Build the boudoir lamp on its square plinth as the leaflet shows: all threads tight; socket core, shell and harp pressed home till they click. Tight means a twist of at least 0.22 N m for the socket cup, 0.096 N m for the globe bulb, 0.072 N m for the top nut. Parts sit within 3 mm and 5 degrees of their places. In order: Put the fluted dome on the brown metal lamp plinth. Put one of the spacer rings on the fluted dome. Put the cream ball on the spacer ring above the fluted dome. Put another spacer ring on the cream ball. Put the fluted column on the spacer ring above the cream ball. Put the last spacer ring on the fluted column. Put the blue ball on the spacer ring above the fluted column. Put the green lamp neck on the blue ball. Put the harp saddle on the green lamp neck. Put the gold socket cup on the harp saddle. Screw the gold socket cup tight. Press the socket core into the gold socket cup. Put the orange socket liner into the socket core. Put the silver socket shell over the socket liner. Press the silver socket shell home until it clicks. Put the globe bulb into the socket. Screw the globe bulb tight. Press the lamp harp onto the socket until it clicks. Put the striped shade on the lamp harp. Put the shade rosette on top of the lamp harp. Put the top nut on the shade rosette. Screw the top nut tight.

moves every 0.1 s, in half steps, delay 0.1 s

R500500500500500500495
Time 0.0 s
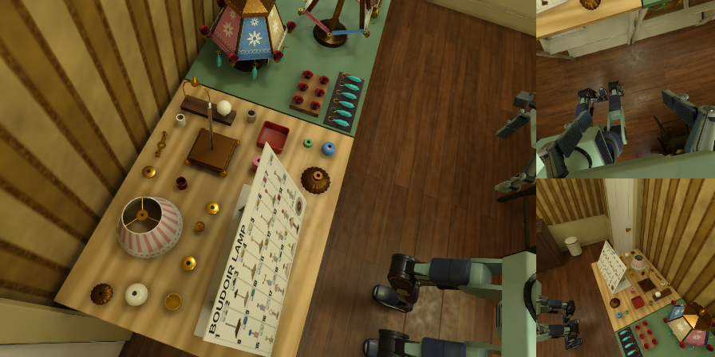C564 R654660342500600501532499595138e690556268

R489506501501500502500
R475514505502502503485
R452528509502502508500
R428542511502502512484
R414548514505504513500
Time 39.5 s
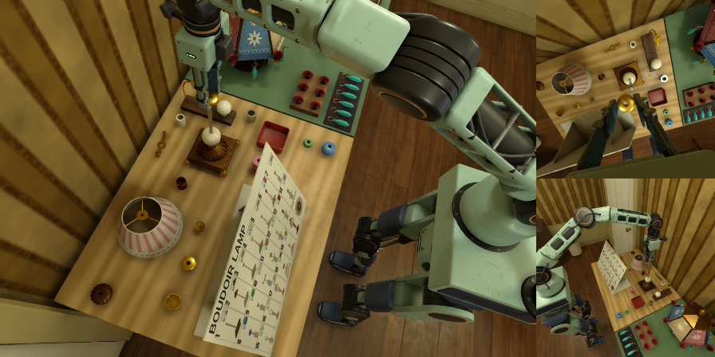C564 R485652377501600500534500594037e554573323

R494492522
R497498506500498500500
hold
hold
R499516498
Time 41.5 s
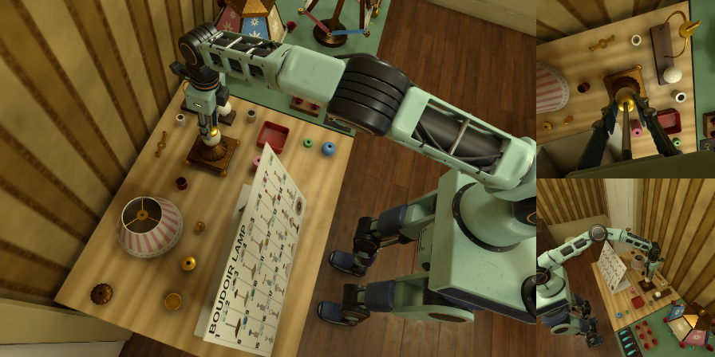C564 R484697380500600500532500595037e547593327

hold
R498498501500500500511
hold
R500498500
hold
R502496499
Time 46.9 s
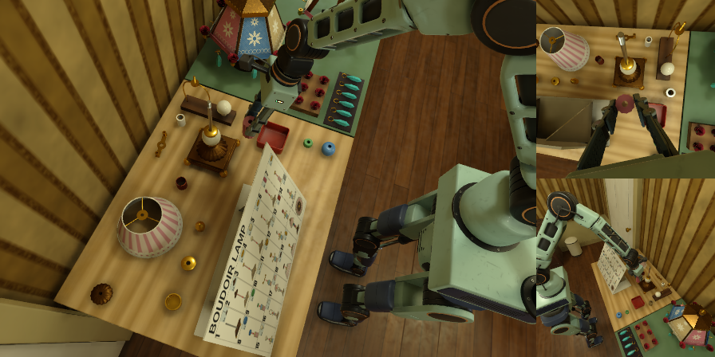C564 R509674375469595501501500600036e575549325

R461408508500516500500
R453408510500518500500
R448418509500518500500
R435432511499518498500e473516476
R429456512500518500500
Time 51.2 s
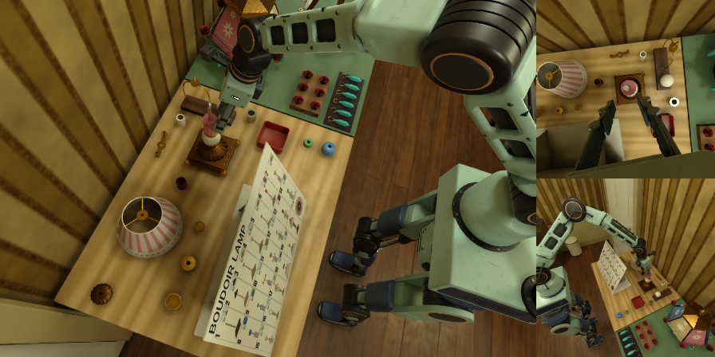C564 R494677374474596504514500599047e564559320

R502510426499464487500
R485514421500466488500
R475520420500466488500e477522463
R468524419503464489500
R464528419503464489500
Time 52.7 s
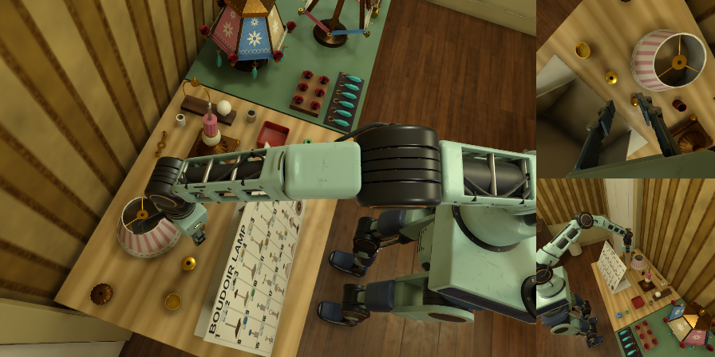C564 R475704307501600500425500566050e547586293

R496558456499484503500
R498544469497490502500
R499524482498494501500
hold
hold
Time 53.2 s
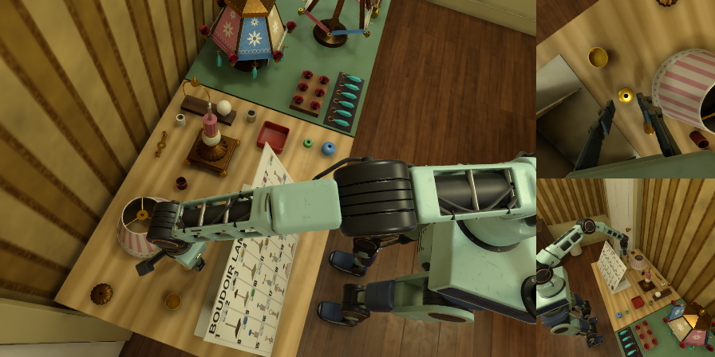C564 R474719296500600500416500555050e545596289

hold
R495518498
R493536495
R494538497
R497528499
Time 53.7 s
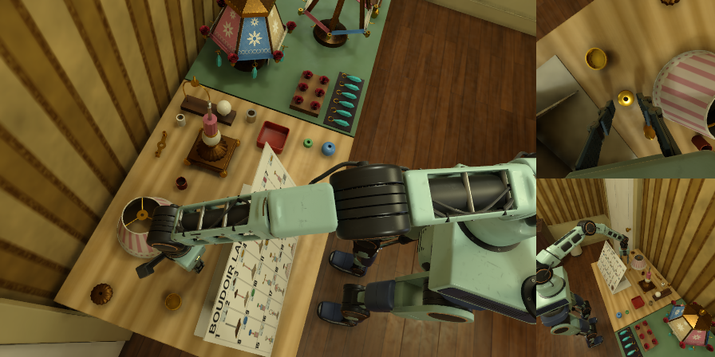C564 R473724296501600500416500555050e543602289

R500516500
hold
hold
R502500499500500500482
hold
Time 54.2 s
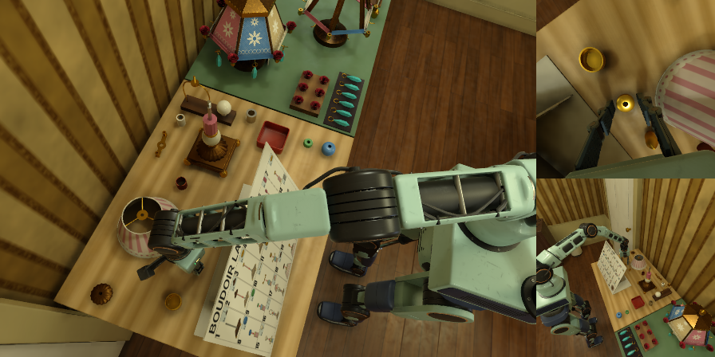C564 R473727296500600500416500555050e543603289

R500500500
hold
hold
hold
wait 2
R501480502
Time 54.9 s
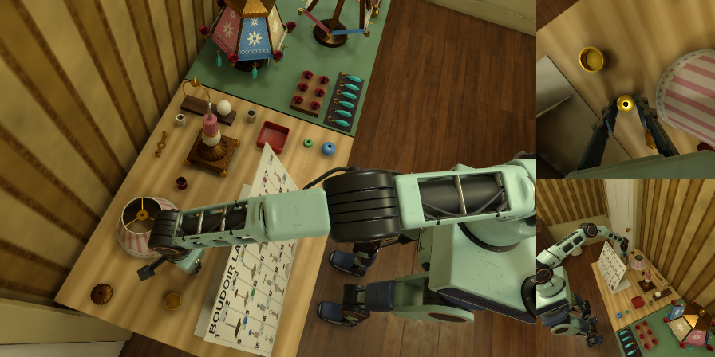C564 R473727296500600500416500555037e543603289

R500458504500502500500
R498432522500512500500
R498420542502522499500
R500416562501530497500e512450516
R503418571501534497500
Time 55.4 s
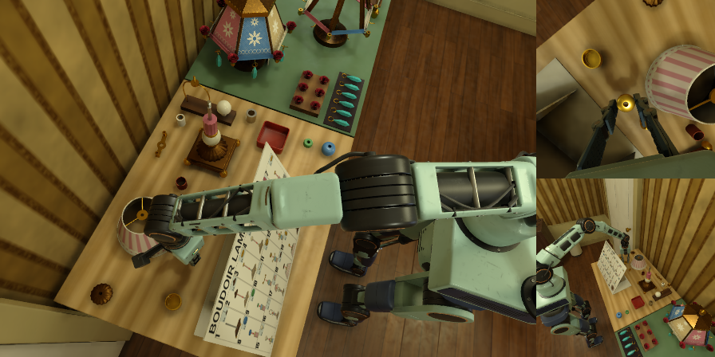C564 R473711302500600501423499564037e546590292

R506422577501536497500
R510424579502536499500
R511426581502538499500
R509426582502538499500
R511430581499538498500
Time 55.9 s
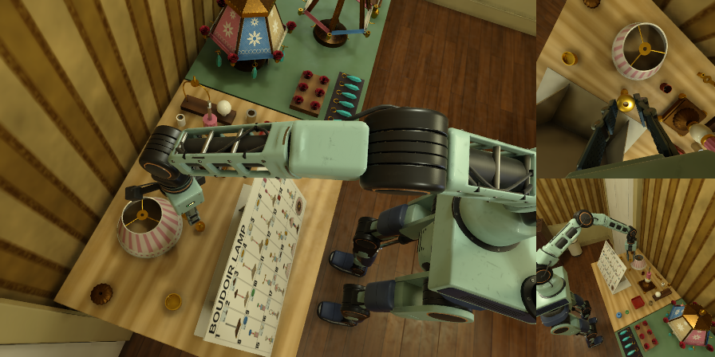C564 R475689324501600501450500587037e550578300

R513432580500536500500
R512432583500536500500
R513432584500538500500e509484532
R511436585500538500500
R512436583500538500500
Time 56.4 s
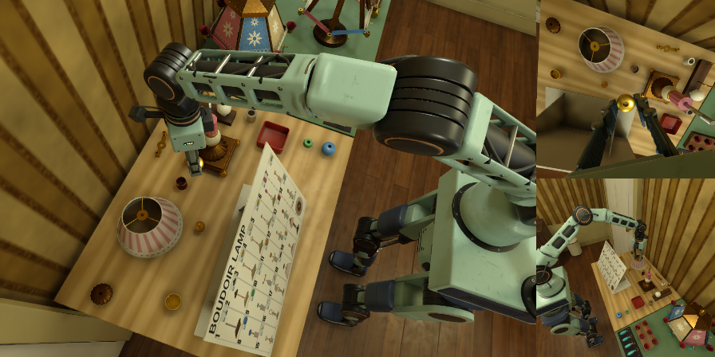C564 R479670347501600500484500599037e553572310

R512438587501538502500
R514444591501538502500
R513452589500536500500
R512460583500534500500
R509472566502526499500
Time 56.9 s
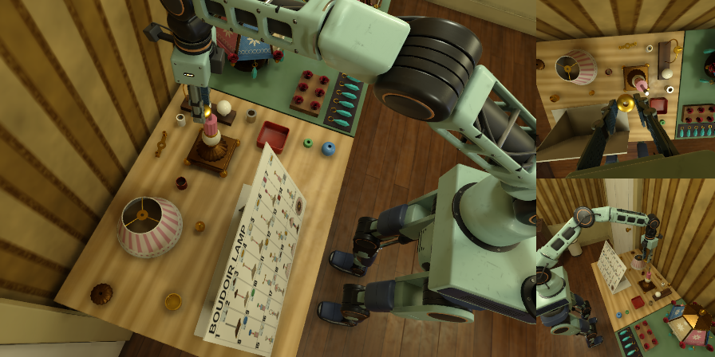C564 R482656369500600500517500599037e554572321

R508482546503516501500
R505492525501508502500
R501498506
hold
hold
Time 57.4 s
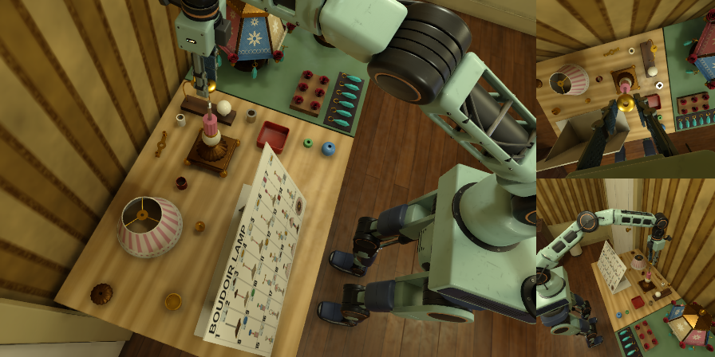C564 R484651380500600500531500595037e555574327

hold
hold
R500516500
R502532499
R501546497
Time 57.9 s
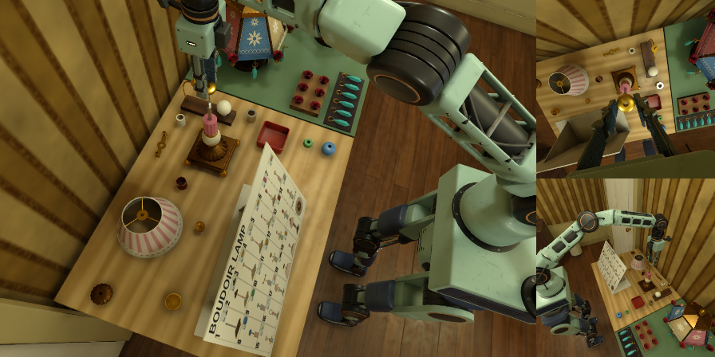C564 R484655380500600500531500595037e555574327

R501550497e490514490
R501542497
R500534500
R500544500
R500558500
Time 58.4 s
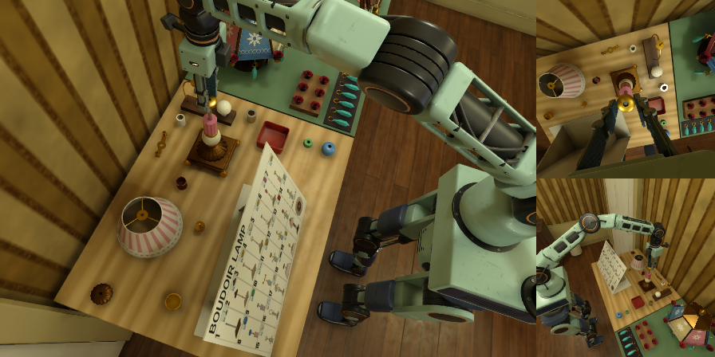C564 R484665379500600500531500595037e553577326

R500564500
R500558500
R500542500
R500526500
R500512500
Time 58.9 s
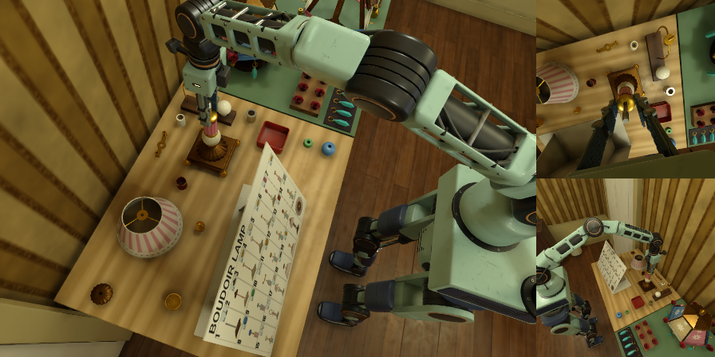C564 R485680379500600500531500595037e550583327

hold
hold
R500498500500500500511
hold
hold
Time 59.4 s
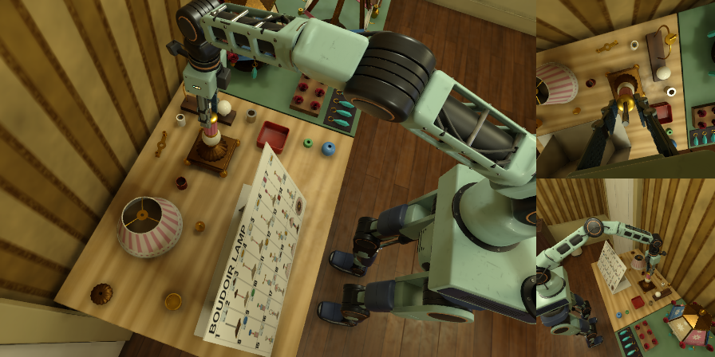C564 R485681379500600500531500595039e550583327

hold
R500498500
R502482499
R510468497
R542474490500498500500
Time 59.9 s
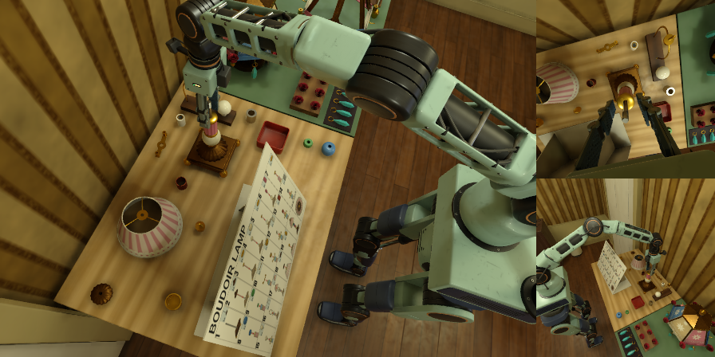C564 R485678379500600500531500595048e550582326

R579492485499496498503e528432464
R596510487499494498500
R602526493
R601538500500496500500
R598542507500496500500
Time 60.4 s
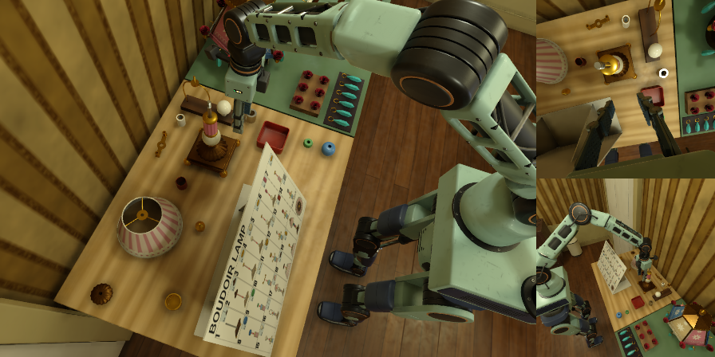C564 R508680377499600500527500596051e558566320

R600546510499496498500
R598546511499496498500
R595546511499496498500e514490522
R596548512501496497503
R593548514
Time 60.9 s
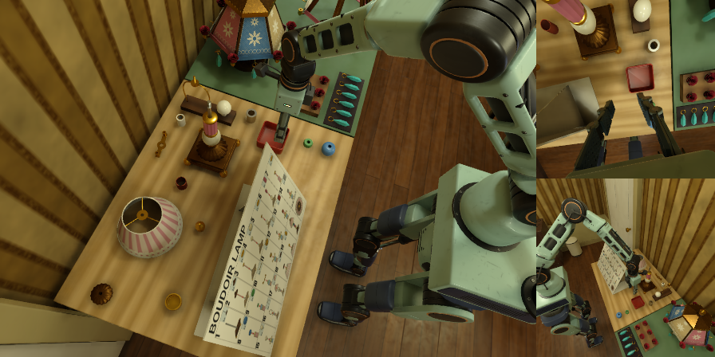C564 R537694380500600500523500597052e565559327

R593550514500498500500
R596550515500496500500
R594548516500496500500
R590548513500496500500
R582544511500496500500
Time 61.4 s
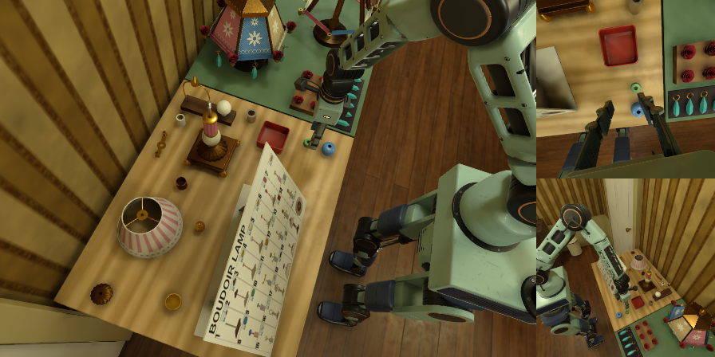C564 R561706384500600500520500598054e571559339

R565536509500498500503
R541522507500498500503
R523512503
R507504501
hold
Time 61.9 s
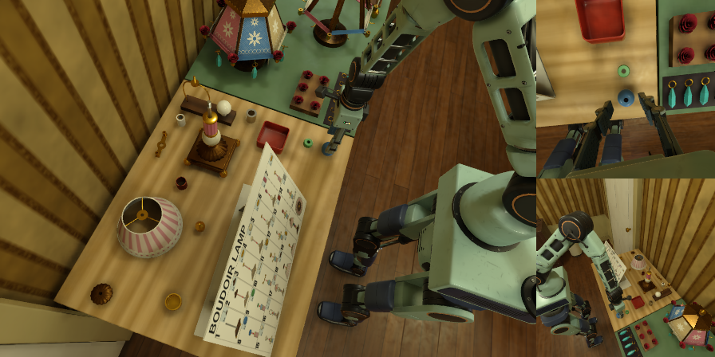C564 R574713385500600500518500598057e578561353

hold
hold
hold
R503514501
R504530500
R504542500
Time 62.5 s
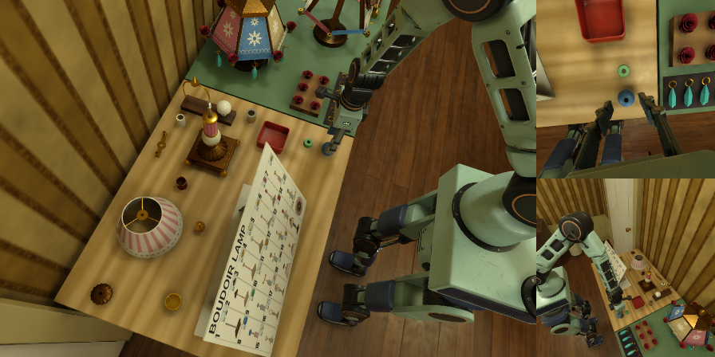C564 R574715385500600500518500598057e578563355

R502546499
R500538500
R500524500
R500512500
hold
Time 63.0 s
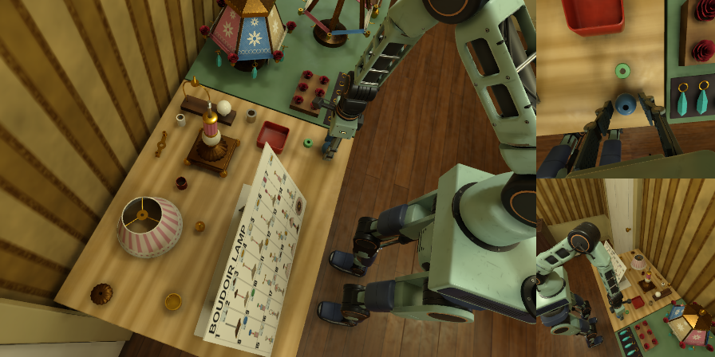C564 R574725385500600500518500598057e578570361

hold
R500500500500500500481
hold
hold
hold
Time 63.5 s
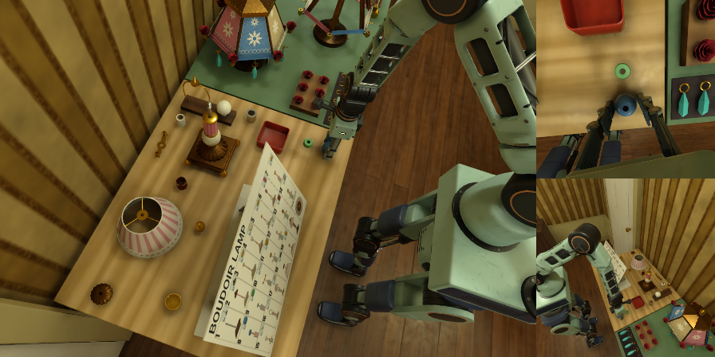C564 R574725385500600500518500598043e578570362

hold
hold
R500500500500500500495
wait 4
R500482500
R497462499e490472466
R480442497500502500500e482462444
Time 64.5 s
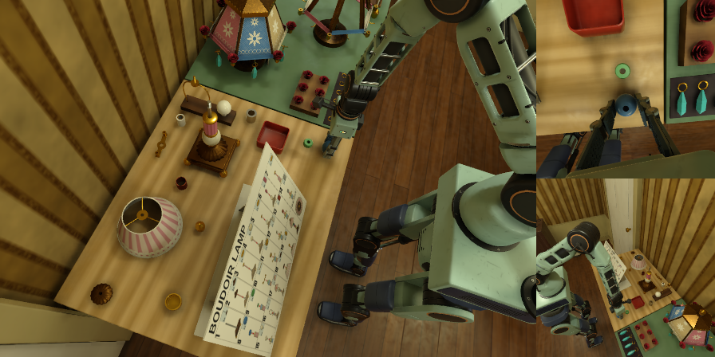C564 R574721385500600500518500598042e578567358

R460432498e474460425
R442428496499502498500e469466416
R428428495499504498500
R424432495
R424436495500504500500
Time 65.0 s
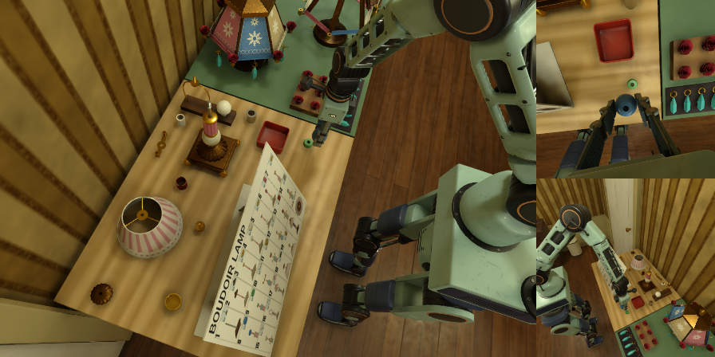C564 R560704384500600500521500598042e572559341

R422436496500504500500
R422436496500504500500
R421436494
R421438494500502500500e487498461
R419436495500504500500
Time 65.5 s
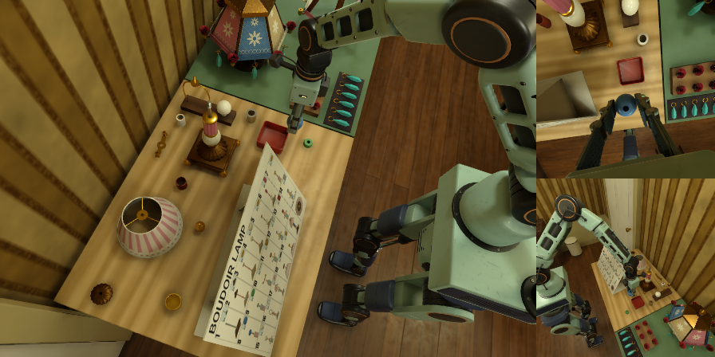C564 R538685383500600500524500597042e569555327

R419438495500504500500
R419438495500504500500
R422440496
R419440495501502502500
R415440495501504502500
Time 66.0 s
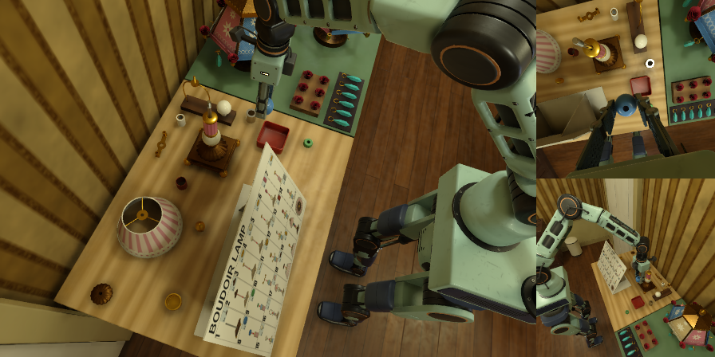C564 R513666381500600500527500596042e565558320

R415444495500504500500
R413448496
R417456496498502501500e469546515
R420460497499504503500
R435474495
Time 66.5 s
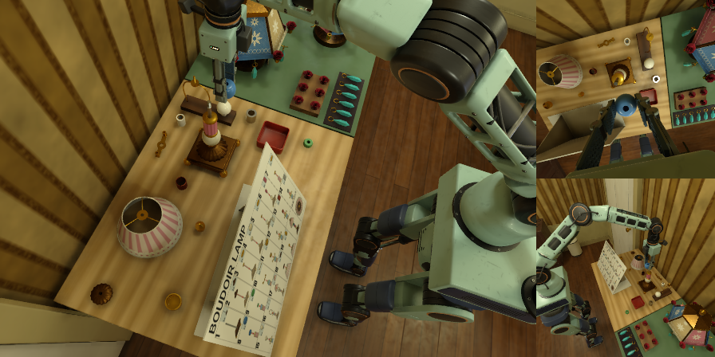C564 R490652380501600500530500595042e557569324

R455484498501502502500
R479492500
hold
hold
hold
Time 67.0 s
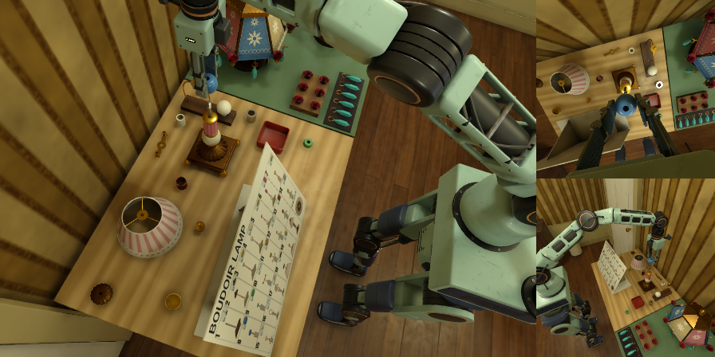C564 R484650379500600500531500595042e555573326

R497520499
R497540499
R500552500
R500552500
R500548500
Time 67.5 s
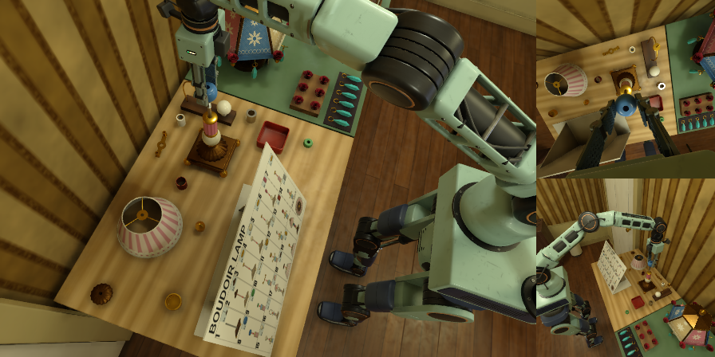C564 R484659379500600500531500595042e554575326

R500548500
R500554500
R500562500
R498554501
R500536500
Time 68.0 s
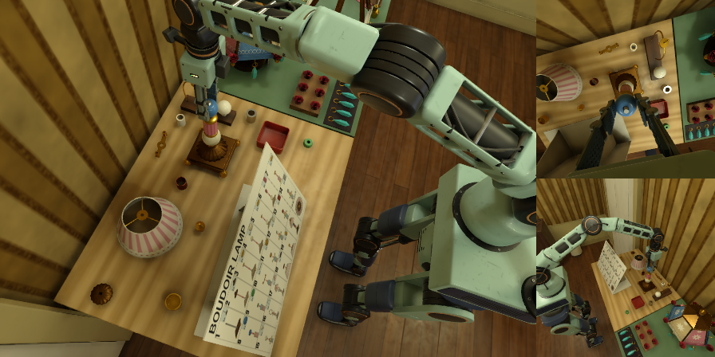C564 R484675379500600500531500595042e551581327

R500516500
hold
hold
R500500500500500500512
hold
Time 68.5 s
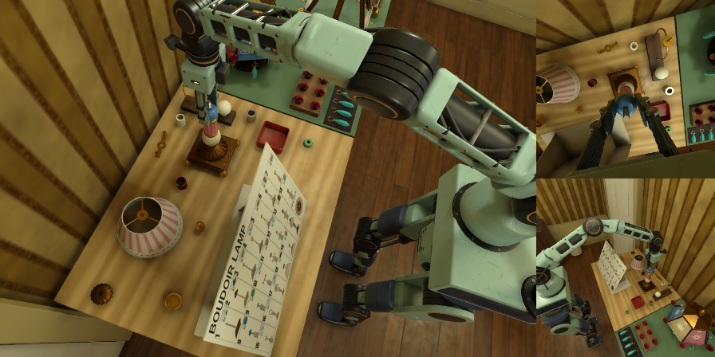C564 R484677379500600500531500595044e550582327

hold
hold
R500496500
R500480500
R504464500
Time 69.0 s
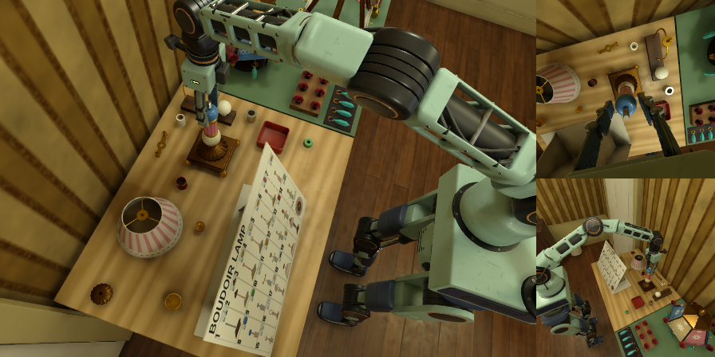C564 R484675379500600500531500595054e551581326

R527454491e517456477
R554456486501504502497e529432461
R581482484501506502500e537424461
R596518492501508502500e538434469
R597544501501508502500e530452483
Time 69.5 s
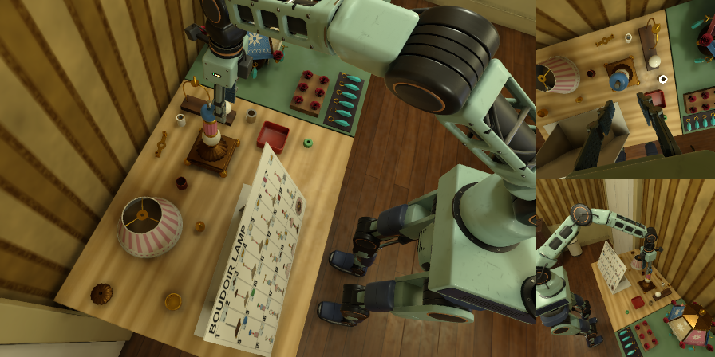C564 R498669377498600501534500594051e557568320

R592556508499508503497e522470499
R587564513499510503500
R583566517501510502500
R580566519503508501500
R581570521501508502500
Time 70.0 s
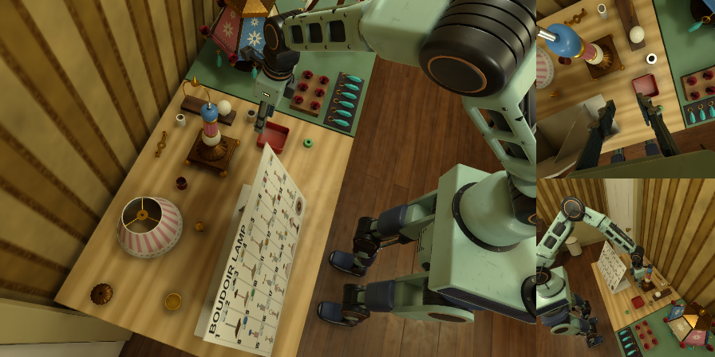C564 R522685380495600502542500591048e563559320

R579568522501510502500
R580570524501510502497
R577570523502508503500
R576568524502508503495
R575564522502508503500
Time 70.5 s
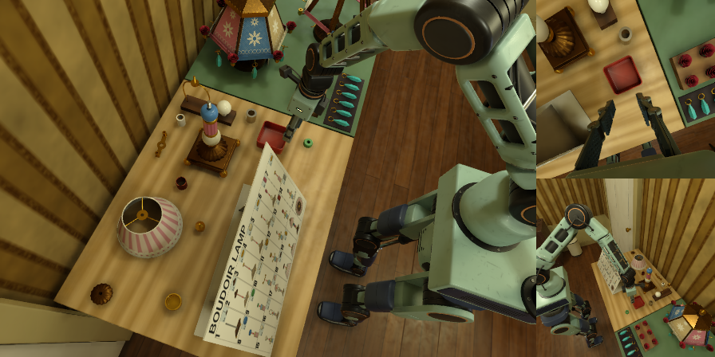C564 R544704386493600504550500587048e566562334

R569562521502508503500
R553548516501506502500
R536534512500504500496
R518516504500502500500
R505504502
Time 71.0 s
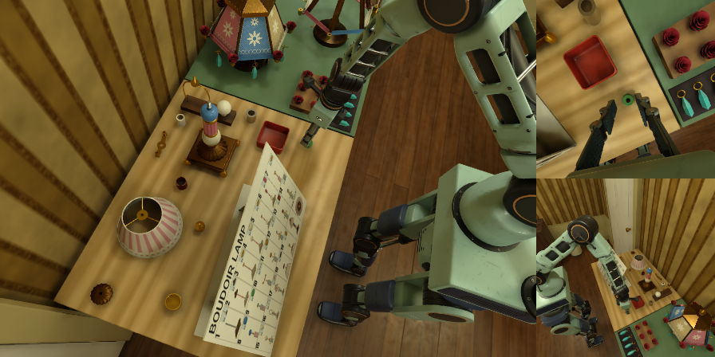C564 R559718391492599505555500584043e574567354

hold
hold
R503518501
R504536503e501526527
R504538503e501528527
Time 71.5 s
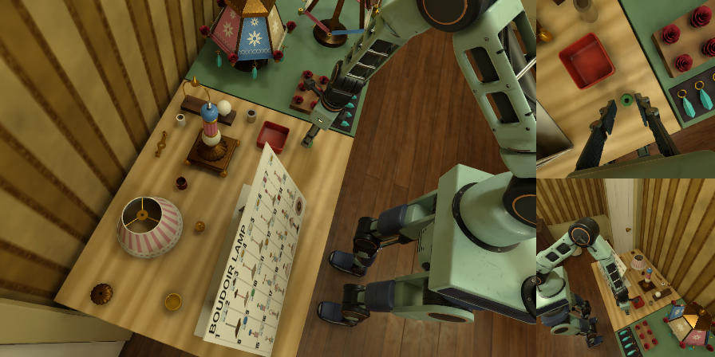C564 R560721391492599506555500584043e574568355

R500530500e503522521
R500516500e503512514
Re503502505
hold
R500500500500500500483
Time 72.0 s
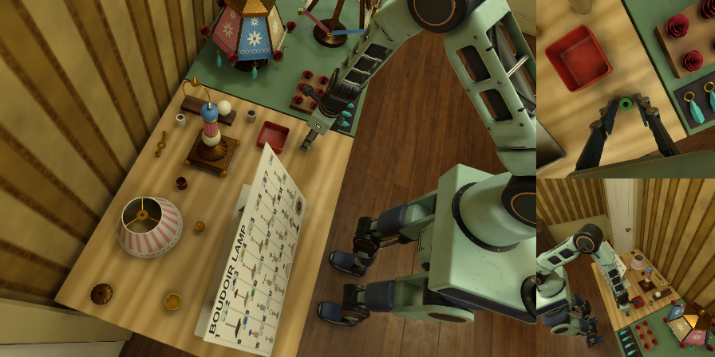C564 R560726391492599506555500584043e574573360

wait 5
R500500500500500500495
hold
hold
hold
hold
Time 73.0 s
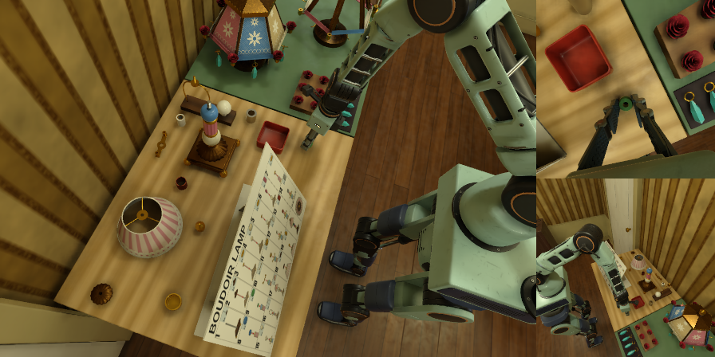C564 R560726391492599505555500584029e574573360

hold
hold
hold
R500482500
R497462499
R482442496500498500500e483462445
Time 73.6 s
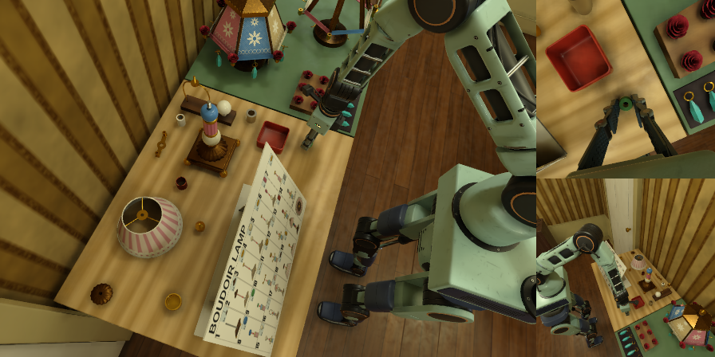C564 R560723391492599506555500584029e574570357

R464430493500496500500e473460423
R448424490500494500500
R439424489500494500500
R432424490501492497500
R430426489501492497500
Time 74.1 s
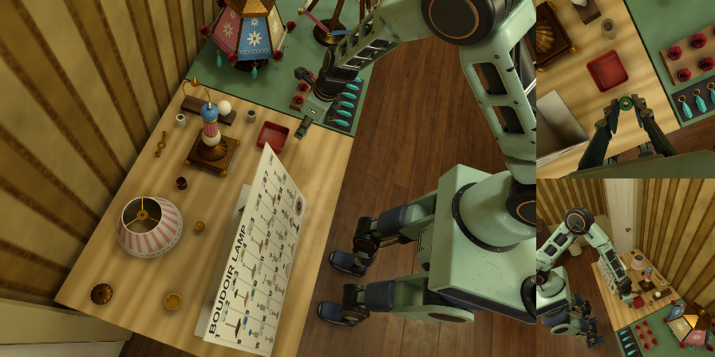C564 R547703389491599505551500586029e569560336

R430430489500492500500
R427428488500494500500
R429430487500494500500e493490456
R427430488500492500500e493494463
R426428491500492500500e495496471
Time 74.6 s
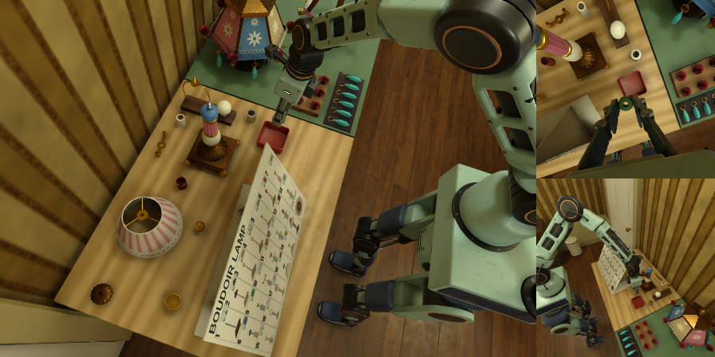C564 R529685386491599505545500589029e567556325

R428432490500492500500e494500478
R427432488500492500500
R424432488500492500500
R421436487498492501500
R420442488499492503500
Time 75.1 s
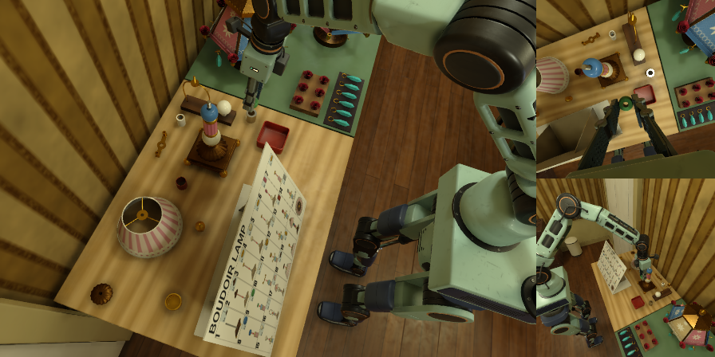C564 R506664382491600504537499593029e564558319

R421454490501494502500
R421464490500494500500
R433478492500494500500
R456492495
R477496497499498503500
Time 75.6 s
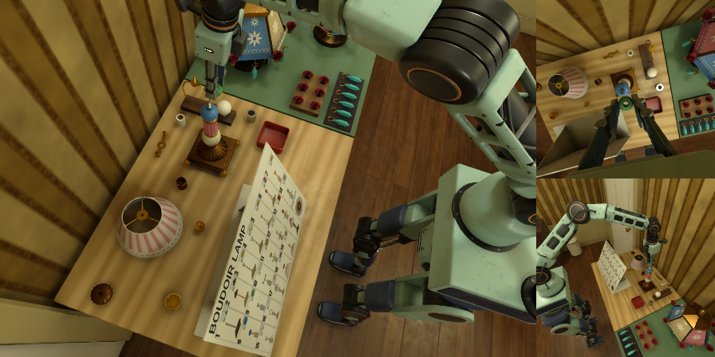C564 R488654380492600504532499595029e559565321

hold
hold
hold
R500516500
R500534500
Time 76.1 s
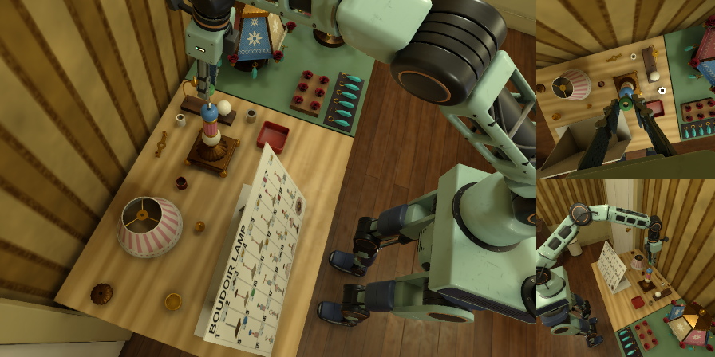C564 R485653379490599503531500595029e558566322

R501542502
R501540502e490514494
R500538500
R499538498
R500532500
